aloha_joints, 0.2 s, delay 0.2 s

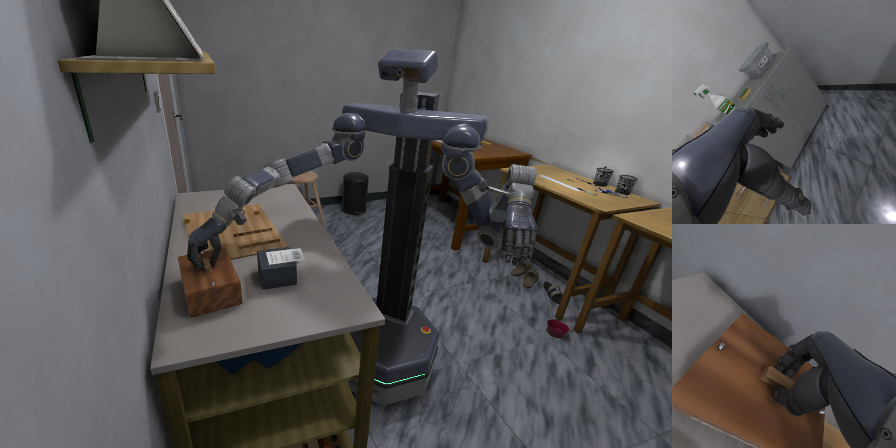R joints 31 77 -68 46 36 -70 50, 714 -357 98, 2 -2 -100, 82 -58 3, 13, tips 15 33 124, 24 61 125, 6 60 125, -10 43 56, -22 41 51. L joints 99 37 -42 129 56 -99 -5, 341 419 172, 20 4 -98, -96 -17 -20, 96, tips 15 12 123, 21 -106 124, 4 -106 125, -13 -107 122, -28 -104 102. Torso joints 519. Base. Camera 1359 373 680, -81 -39 -44, -45 89 3
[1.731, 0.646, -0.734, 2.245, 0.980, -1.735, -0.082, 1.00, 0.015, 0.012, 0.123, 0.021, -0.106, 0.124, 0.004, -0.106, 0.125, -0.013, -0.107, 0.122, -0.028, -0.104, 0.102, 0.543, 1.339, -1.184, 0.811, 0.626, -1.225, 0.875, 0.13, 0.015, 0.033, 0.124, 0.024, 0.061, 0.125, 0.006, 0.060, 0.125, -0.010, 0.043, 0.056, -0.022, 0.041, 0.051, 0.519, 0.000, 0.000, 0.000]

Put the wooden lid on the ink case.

[1.731, 0.647, -0.734, 2.245, 0.981, -1.735, -0.081, 1.00, 0.015, 0.012, 0.123, 0.021, -0.106, 0.124, 0.004, -0.106, 0.125, -0.013, -0.107, 0.122, -0.028, -0.104, 0.102, 0.542, 1.339, -1.183, 0.810, 0.627, -1.226, 0.876, 0.21, 0.015, 0.029, 0.123, 0.023, 0.064, 0.125, 0.006, 0.063, 0.125, -0.010, 0.044, 0.056, -0.021, 0.041, 0.052, 0.519, 0.000, 0.000, 0.000]
